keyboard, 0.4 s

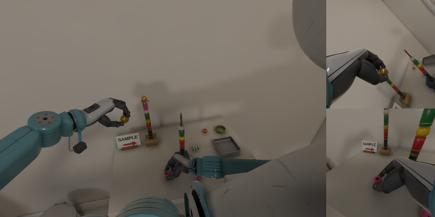R -35 606 421, -66 74 -12, -18 0 98, 11, tips 15 28 125, 15 64 126, 7 44 74. L -166 322 449, 40 79 47, -50 62 -60, 18, tips 16 -30 124, 24 -62 125, 6 -63 125. Base. Camera 635, -5 55 84, 100 9 0

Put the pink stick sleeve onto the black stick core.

R> x11 thumb 2 8 -2 index 1 -3 -2 middle 0 0 -3 L> x15
